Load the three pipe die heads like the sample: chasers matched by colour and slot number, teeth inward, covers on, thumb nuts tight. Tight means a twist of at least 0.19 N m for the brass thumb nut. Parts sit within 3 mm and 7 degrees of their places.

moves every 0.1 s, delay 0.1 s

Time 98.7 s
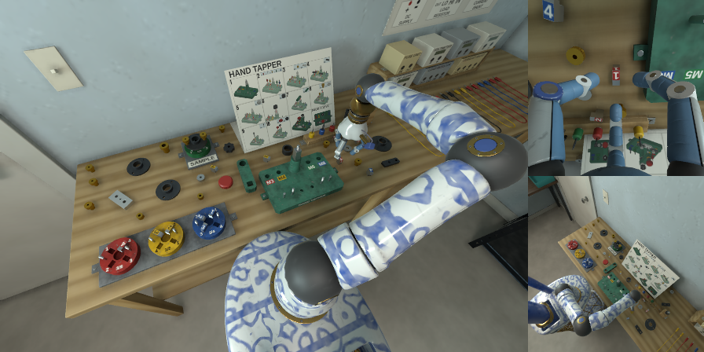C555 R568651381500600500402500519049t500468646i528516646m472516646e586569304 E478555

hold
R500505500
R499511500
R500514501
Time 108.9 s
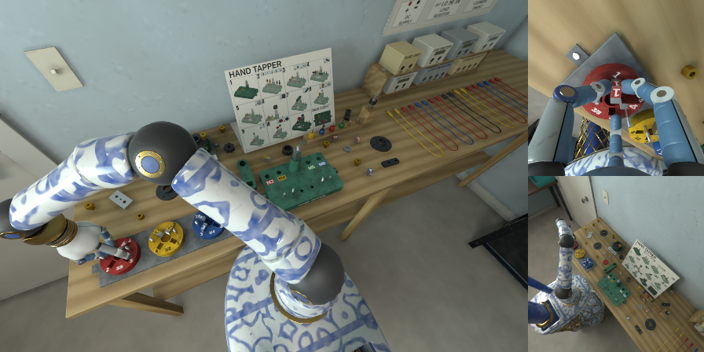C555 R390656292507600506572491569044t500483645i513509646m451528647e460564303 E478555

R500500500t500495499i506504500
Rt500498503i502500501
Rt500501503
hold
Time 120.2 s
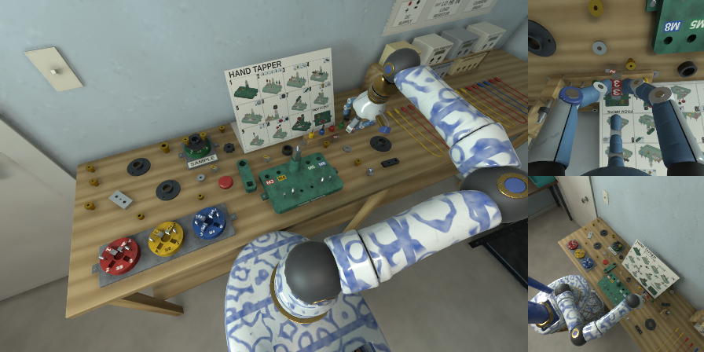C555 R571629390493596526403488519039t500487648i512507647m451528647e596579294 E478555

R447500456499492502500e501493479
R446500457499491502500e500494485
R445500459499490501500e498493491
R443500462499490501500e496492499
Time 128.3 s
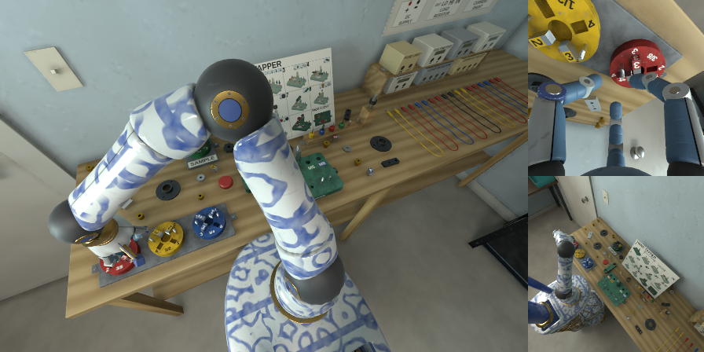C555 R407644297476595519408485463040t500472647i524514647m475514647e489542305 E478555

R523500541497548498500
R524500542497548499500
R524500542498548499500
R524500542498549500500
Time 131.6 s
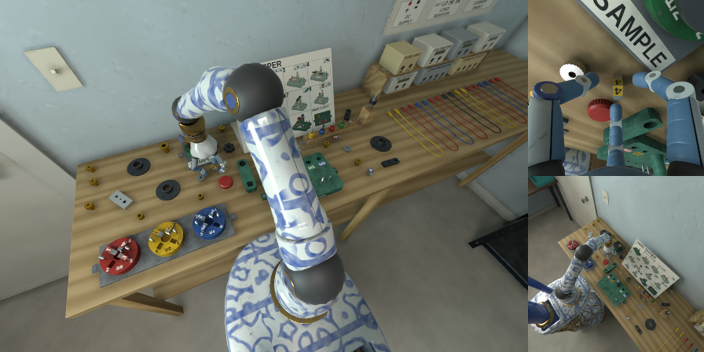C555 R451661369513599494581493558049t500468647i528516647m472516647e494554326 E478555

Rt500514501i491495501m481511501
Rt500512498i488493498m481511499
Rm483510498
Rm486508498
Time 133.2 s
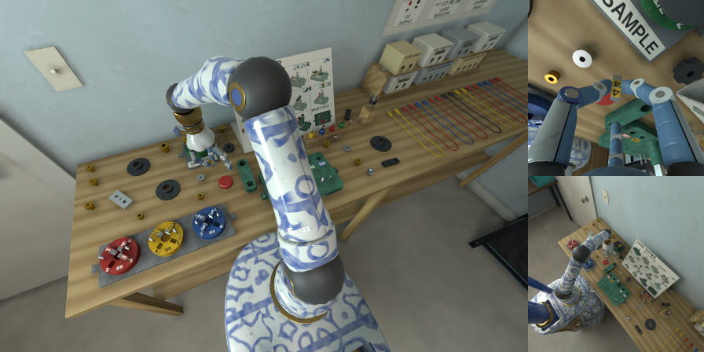C555 R450649368512599495580493560051t500487647i511508647m435538647e496550323 E478555

R484473459499473499500
R479485447499465499500
R476494441500461499500
R475499438500459499500e497489479
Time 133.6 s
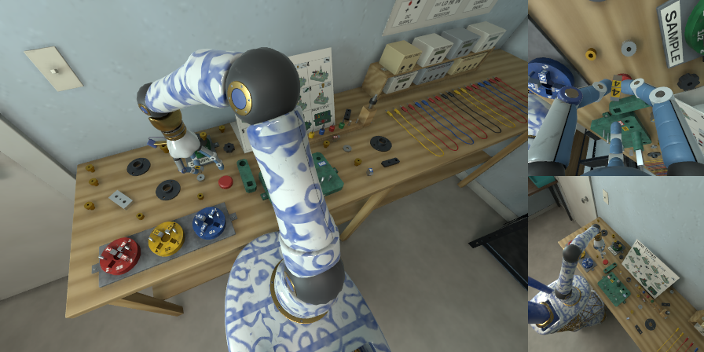C555 R444640350514599501548492587051t500487647i511508647m435538647e497542312 E478555

R475500438500459499500
R476500439499459499500
R476499439499459499500
R476500439500460499500
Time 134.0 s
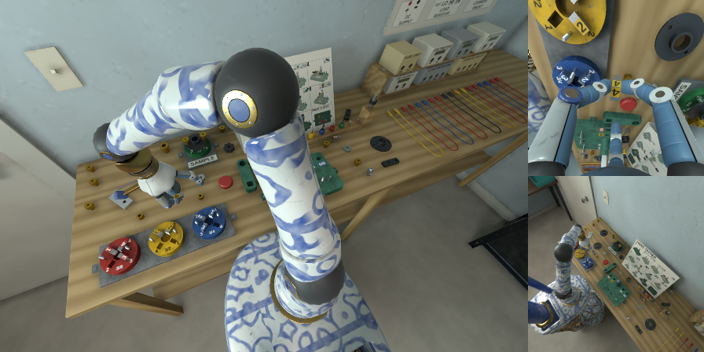C555 R433640323512599510489492599051t500487647i511508647m435538647e496538303 E478555

R477501442500462499500
R481503452500469500500
R486507464499476500500
R492515478499485500500
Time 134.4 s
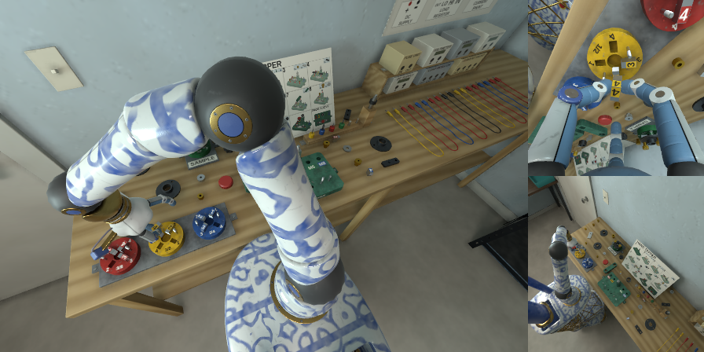C555 R426640303507599515445491583051t500487647i511508647m435538647e492538297 E478555

R496521490499493500500e488508508
R498515496e493506507
R500505499e498502503
Re501500500
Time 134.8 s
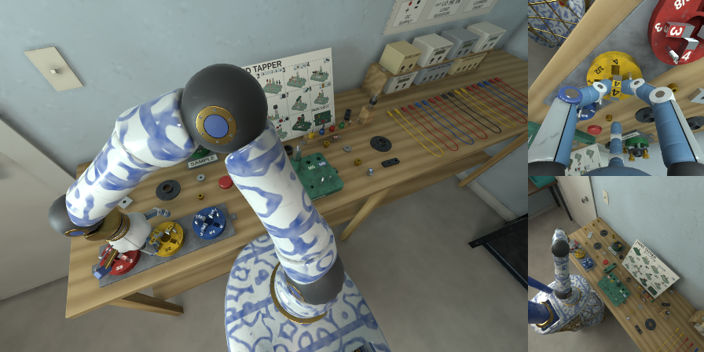C555 R423647297506599515433492574051t500487647i511508647m435538647e487540299 E478555

hold
R500501501500499500500
R500504501498496497500
R500507501496493494500
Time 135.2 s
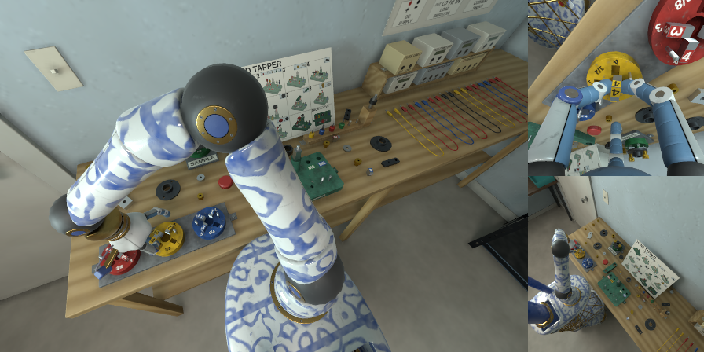C555 R423647297506599515433493573051t500487647i511508647m435538647e487540299 E478555

R500510501497494495500
R500510501
R500507500
R500504500
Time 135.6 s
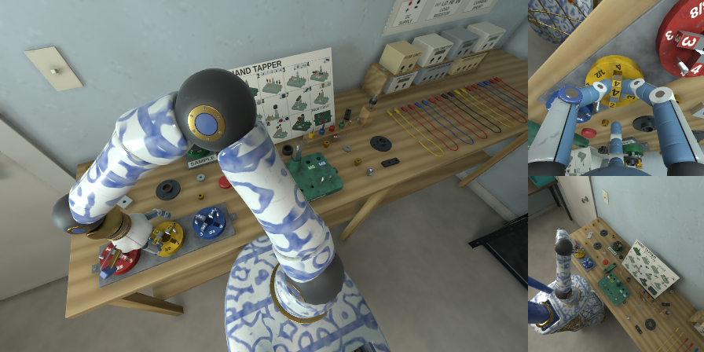C555 R423651297510599512428499569051t500487647i511508647m435538647e483544302 E478555

R500502500
hold
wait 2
R500501499
R500502499
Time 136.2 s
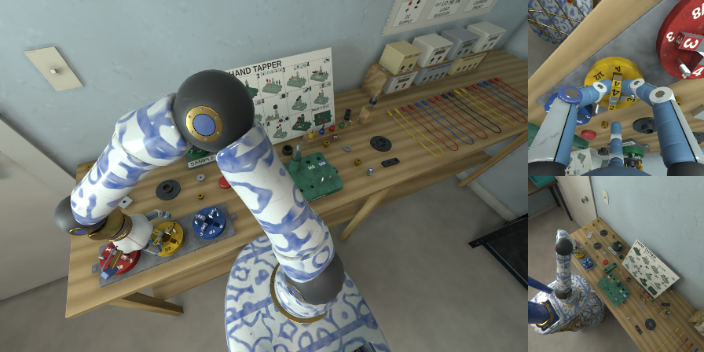C555 R423652297510599512428499569051t500487647i511508647m435538647e483544303 E478555

R500502499
R501501500
R501501501
R500501501
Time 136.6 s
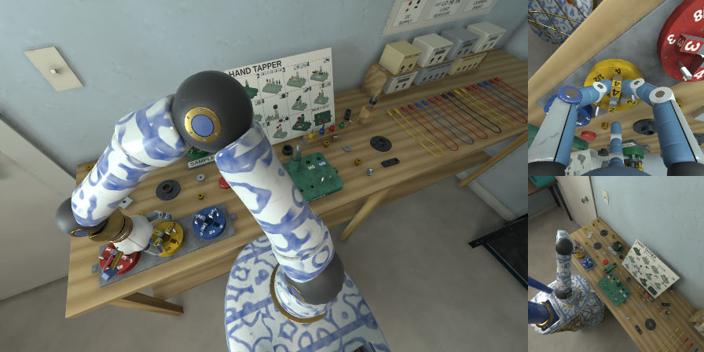C555 R423653297510599512428499569051t500487647i511508647m435538647e482544303 E478555

R500501500
R500501500
R500501500
R500502500
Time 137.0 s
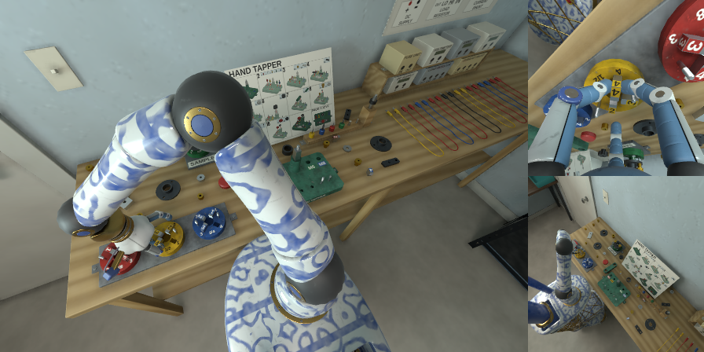C555 R423654297510599512428499569051t500487647i511508647m435538647e482545303 E478555

hold
hold
R500499499499501500500
hold
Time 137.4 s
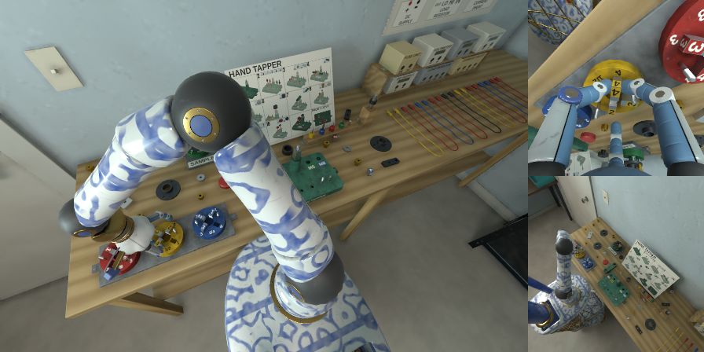C555 R423654297510599512428499569051t500487647i511508647m435538647e482545303 E478555

R500500500500500500500
hold
R500503500
R500505500
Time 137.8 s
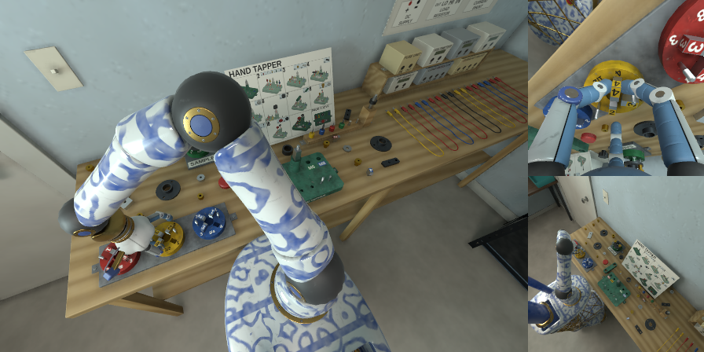C555 R423654297510599512428499569051t500487647i511508647m435538647e482545303 E478555

R500504500
hold
hold
Rt500489500i509505500
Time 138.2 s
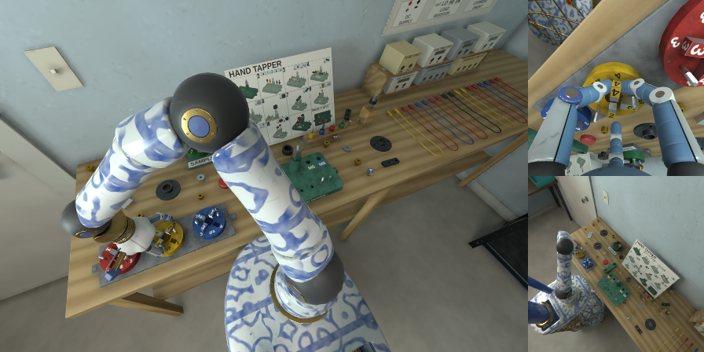C555 R423656297510599512428499569051t500487647i511508646m435538647e481545303 E478555

Rt500490497i508504499
Rt500490497i508504499
Rt500491499i508505500
Rt500497502i504502501
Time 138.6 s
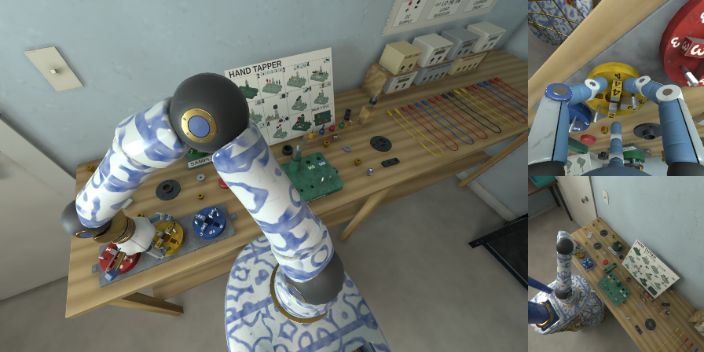C555 R423656297510599512428499569060t500479646i516510646m435538647e481545303 E478555

Rt500500502i501501501
Ri500500503
Ri498499503
Ri497498503
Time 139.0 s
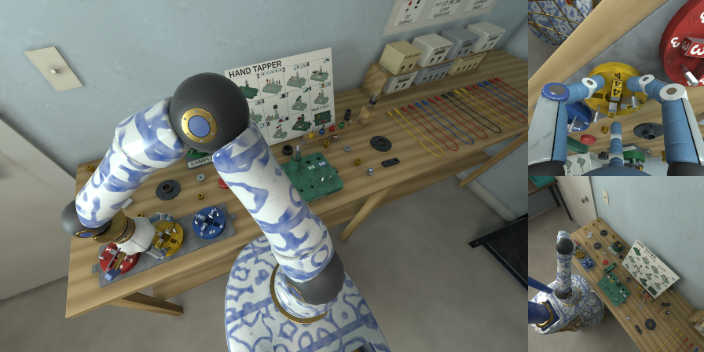C555 R423656297510599512428499569066t500475647i519512646m435538647e481545303 E478555

R501501501500500499500t500501500i498499502
Ri500499501
Ri503501499
R501500500i506503498
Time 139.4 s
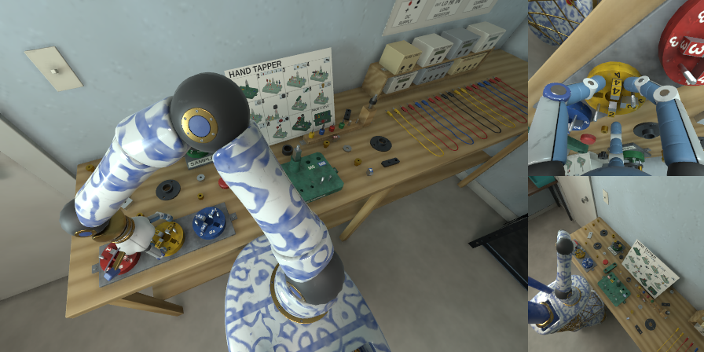C555 R423655297510599512428499569063t500476647i516511648m435538647e481545303 E478555

R501489500i508504498
R500475500i506503499
R500468500i501500500
R501471500i497498501
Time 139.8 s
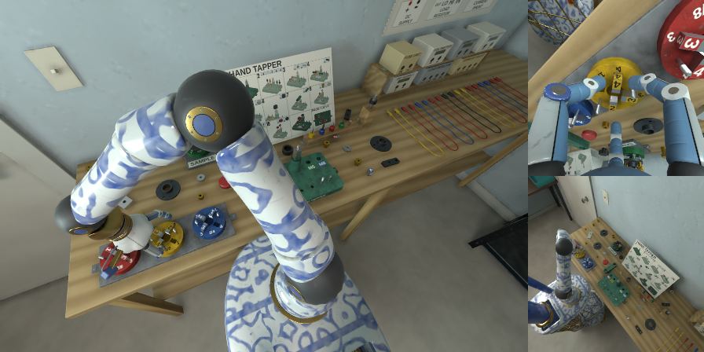C555 R423650297511599512428500569067t500477647i523514646m435538647e484543302 E478555

R500482500
hold
hold
Rt500501500
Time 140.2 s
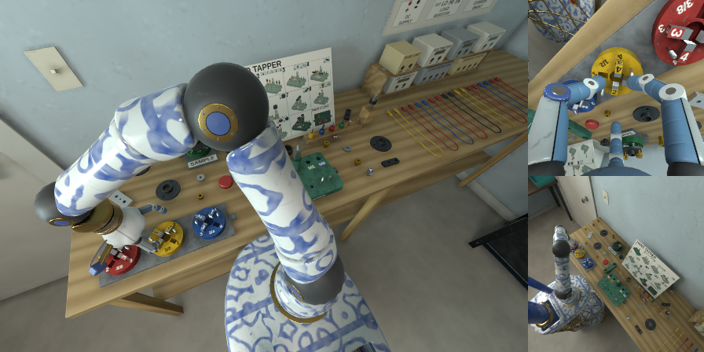C555 R423642297511599512428500569065t500477647i520512647m435538647e487540300 E478555

Re500502505
Re501505513
Re501509520
Re501511524
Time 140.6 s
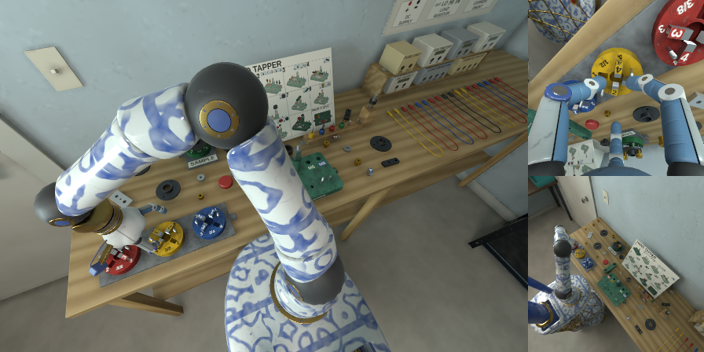C555 R423642297511599512428500569064t500477647i520512647m435538647e487542302 E478555

Re501513526
Re500512520
hold
hold
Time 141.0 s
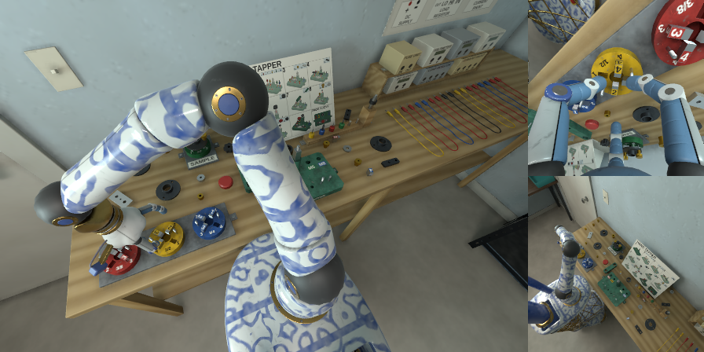C555 R423643297511599512428500569064t500478647i520512647m435538647e487547312 E478555

R501497500
R504486502500499500500m505497500
R510472506500498500500m509494500
R521460512500495500500m509494500e535480492
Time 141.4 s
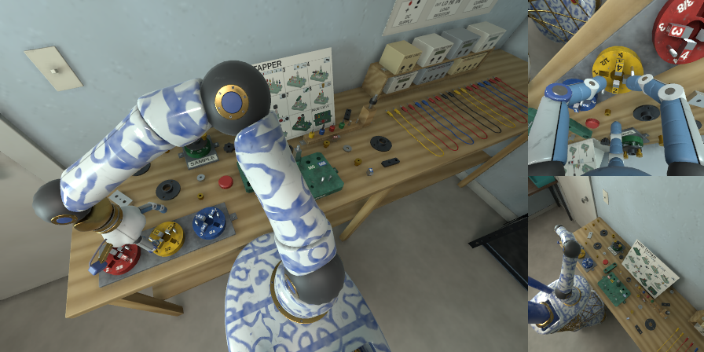C555 R424640297511599512428500569063t500478647i520512647m436537647e489546312 E478555

R532458519500492500500m509495500e548477488
R545470527501490500500m510495500e556478485
R554486532501488500500m510495500e560485489
R559496535500487499500m510494500e563497503
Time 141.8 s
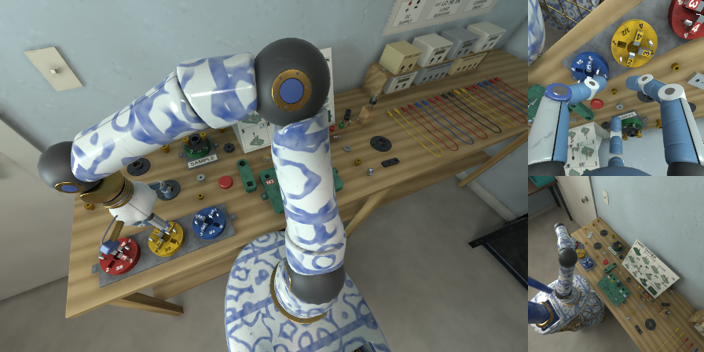C555 R436625305508599513421498561054t500478647i520512647m448530647e508536306 E478555

R561500538500487499500m510494500e567509515
R562500538500488499500m510494500e570519520
R563500537500488499500m510494500
R564500535500488499500m510494500
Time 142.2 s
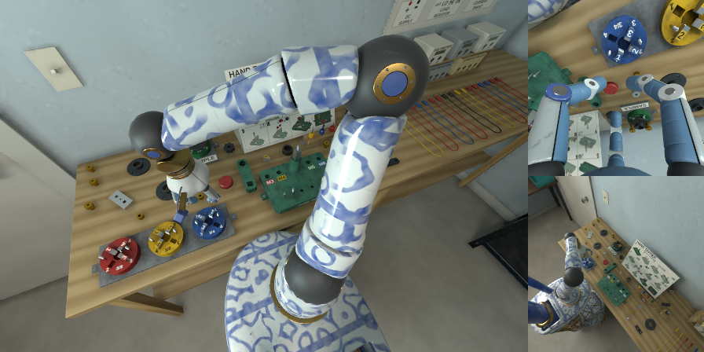C555 R458624318504599514412497547046t500478647i520512647m458524647e537539311 E478555

R565500534500488499500m511494500
R565500533500489499500m511494500
R566500531501489499500m511493500
R567500528501489499500t500503499i496497498m503498498
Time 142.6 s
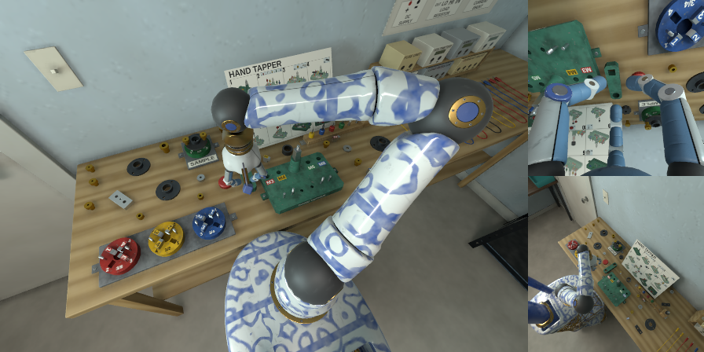C555 R488624335500599514404496528036t500478647i520512647m472517647e568555312 E478555

R568501526500490499500t500508497i489493495m508495496e551545476
R569501524500490499500t500499500i501500500m503498500e543544473
R569500523500489499500e536541470
R570500520500488499500e527533468
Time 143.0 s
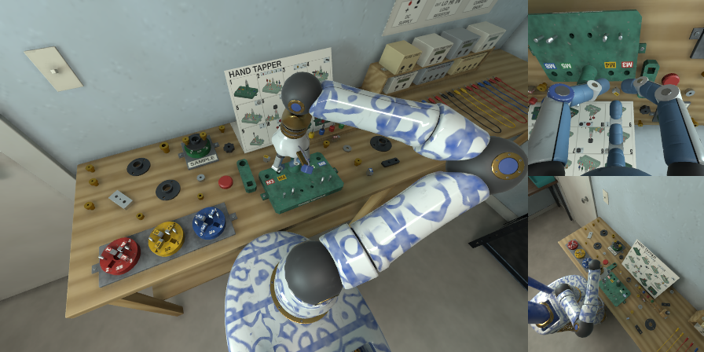C555 R516624347496599514401495512022t500482645i514508644m480512645e590574302 E478555

R570501519500488499500i503502501e519518463
R571501518500488499500e513511465
R571501518500487499500e508506470
R571501517500487499500e505505478
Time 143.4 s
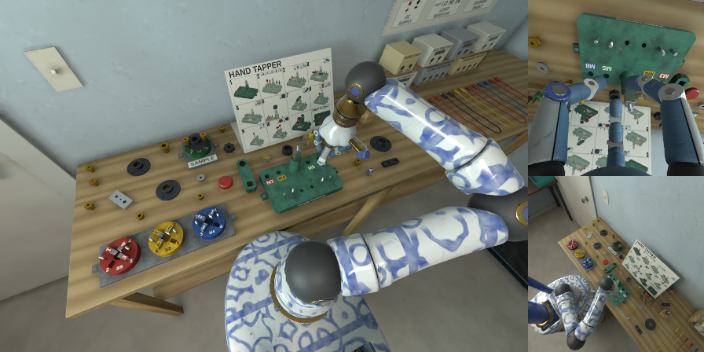C555 R545624355493599512400493494030t500477646i520511646m480511647e600585288 E478555

R570504517500487499500e503502485
R567515516500487499500e503505492
R562529515500487498500e505516498
R551544513500489498500e507527502
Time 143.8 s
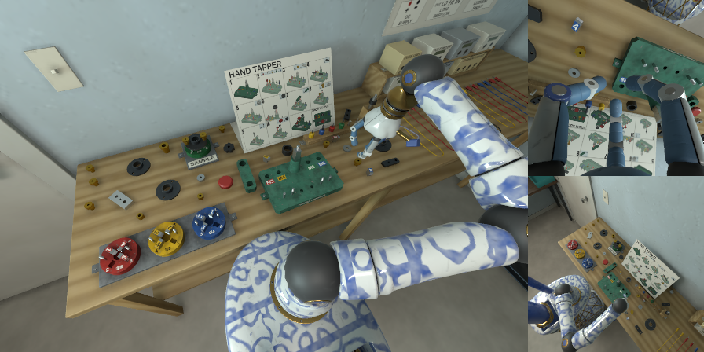C555 R574626363489599510404492475030t500477646i520511646m480511647e602587281 E478555

R539553511500492499500e507531503
R525548507500495499500e505526502
R514537504e503519501
R506521502501499498500e502512499
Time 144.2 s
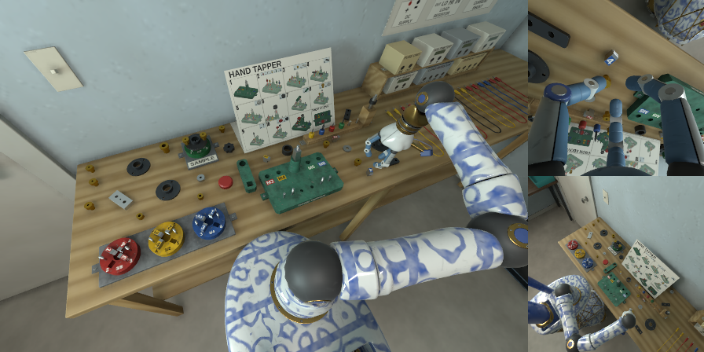C555 R591645367488599508408492463030t500477646i520511646m480511647e604598282 E478555

Re501505499
R500501500
R499501500500500500500
R500498500500501500500t500497500i503502500m498502500
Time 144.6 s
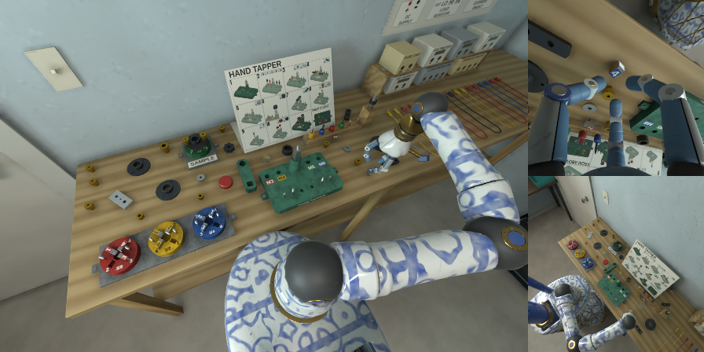C555 R593650368489599509408493462030t500477646i520511646m480511647e605601282 E478555

R500486500500506500500t500491500i508504500m493504500
R500474500500513500500t500491500i508505500m492505500
R499471499499525500500
R499475499499535500500i503502500e496479497
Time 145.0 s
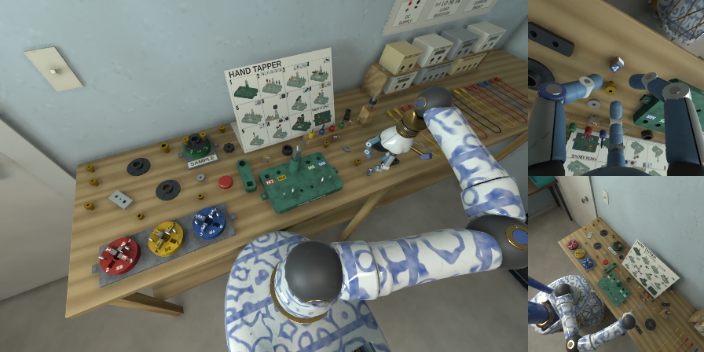C555 R592647368490599509406493467039t500472647i524514646m476514647e604597281 E478555

R499484500499542499500e496482497
R499494500499546500500e496484497
R499499500499548500500e495483500
R500500500499548501500
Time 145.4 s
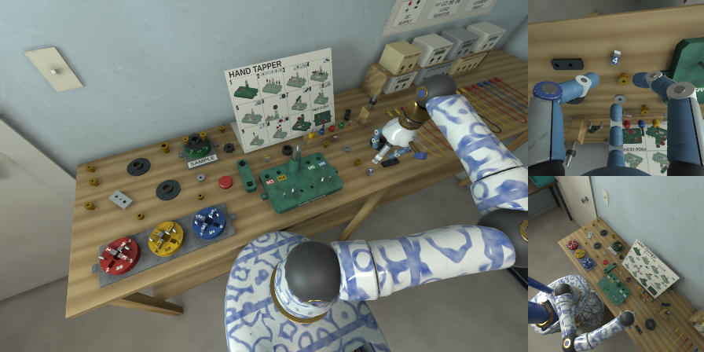C555 R592638368498599511404494529049t500468646i528516646m472517647e603589280 E478555

R500500500499548501500e494484504
R500500500499548501500
R499499500499548501500e493485507
R500499500499548502500
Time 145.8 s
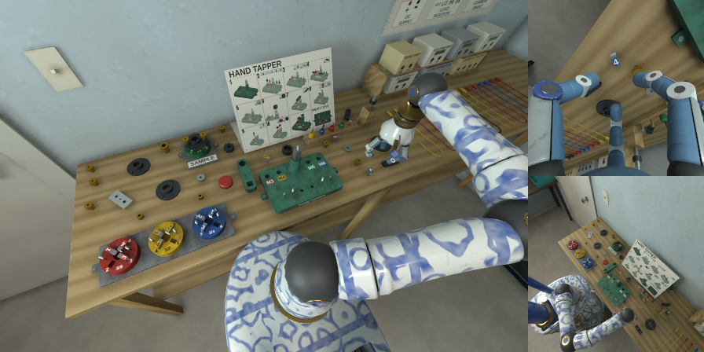C555 R593638367504600508447495584049t500468646i528516646m472517647e600582281 E478555

R500500500499548502500e494488506
R500500500500548502500
R500500500500548502500
R500499500500548502500e494490506
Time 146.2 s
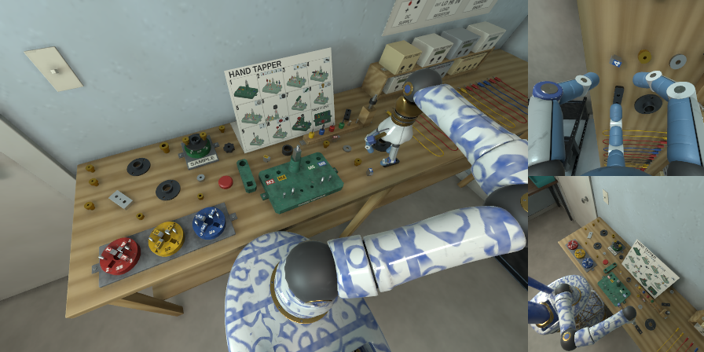C555 R593638367506600503506497600049t500468646i528516646m472517647e597576284 E478555

R500499500500547502500
R500500500501547502500
R500500499501548502500e494490501
R500499499502548502500
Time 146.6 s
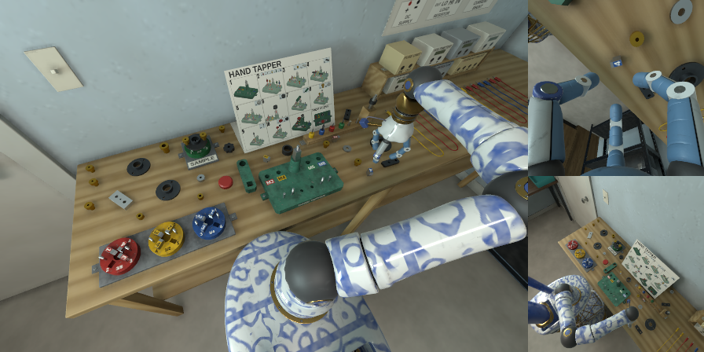C555 R593638367504600499570498572049t500468646i528516646m472517647e594571287 E478555

R501500500502548501500e494490499
R501502500502547501500
R500511500502544501500e496494500
R500521500502539501500e499498500
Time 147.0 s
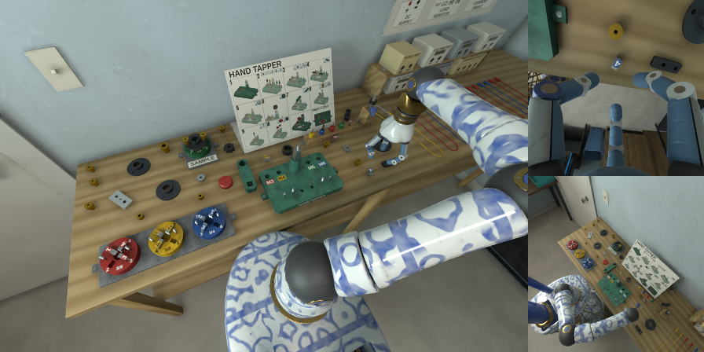C555 R593639367501600499600499500049t500468646i528516646m472517647e591566287 E478555

R500528500501529501500e501503502
R500528499501518500500e503505502
R500517500501508500500
hold
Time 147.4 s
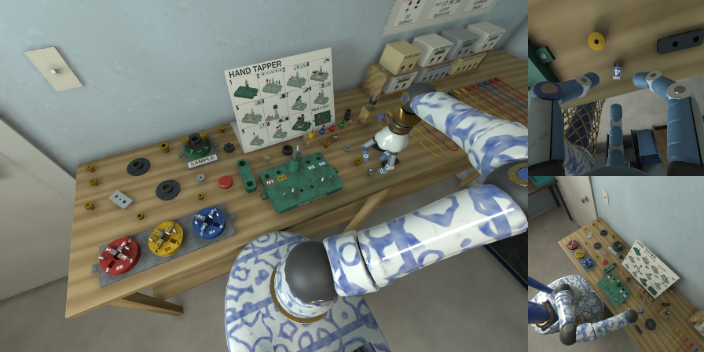C555 R593649367500600500590500457049t500468646i528516646m472517647e591567288 E478555

hold
R500500499
R500501499
R500506499500501500500
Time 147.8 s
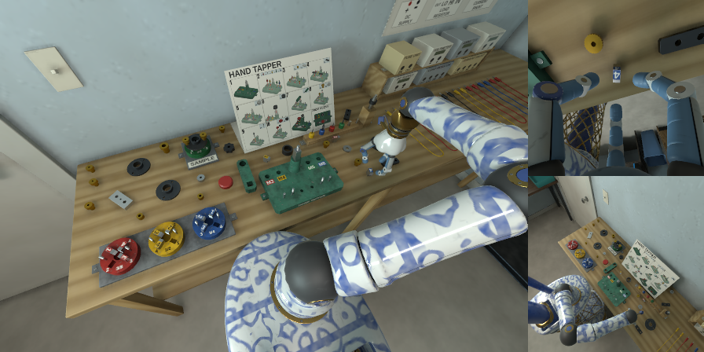C555 R593651367500600500589500455049t500468646i528516646m472517647e592568288 E478555

R499511499500502500500
R499513499500502500500
R500514499
R500514499500501499500
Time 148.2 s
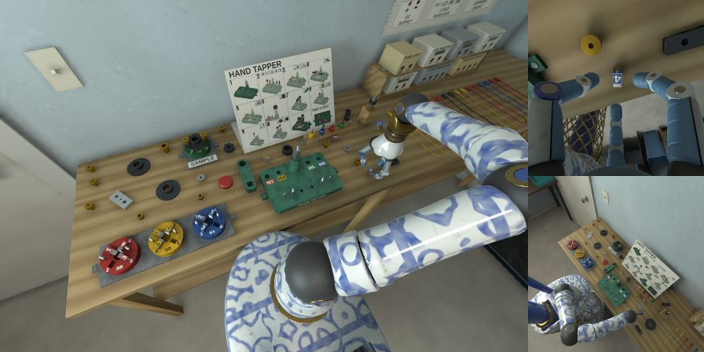C555 R592655366500600500588500453049t500468646i528516646m472517647e592569288 E478555

R500514499e504508501
R500512500500500500500e504508501
R501509500
hold
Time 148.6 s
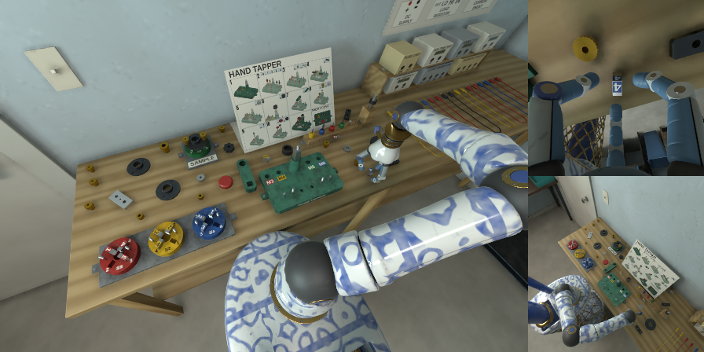C555 R593661366500600500588500452049t500468646i528516646m472517647e593571289 E478555

R500501500
R500500500
hold
Rt500510500i492495500m489506500
Rt500513502i492495502m481511502
Rt500513501i491495501m481511501
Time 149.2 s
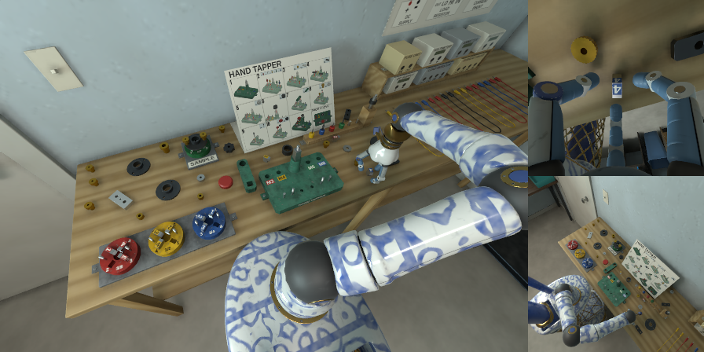C555 R593662366500600500588500452049t500468646i528516646m471517647e594572289 E478555

Rt500513500i490494500m481511500
Rm483510499
Rt500506499m486508499
Rm489506498
